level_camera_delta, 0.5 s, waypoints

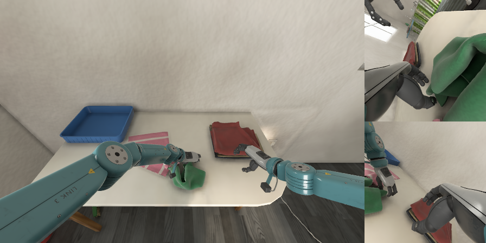R 256 529 330, -22 93 29, -26 -34 90, 60, tips 15 10 125, 21 84 125, 4 84 126. L 44 679 420, -1 93 36, -98 6 -20, 41, tips 15 -19 124, 21 -75 126, 4 -75 125. Base. Head 0 42. Camera 711, 0 67 74, 100 0 0

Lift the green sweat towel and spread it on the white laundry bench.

R500500500500500500501t500500500i500500500m500500500 L500502499502499499496t500497500i500502500m500501500 B500500500
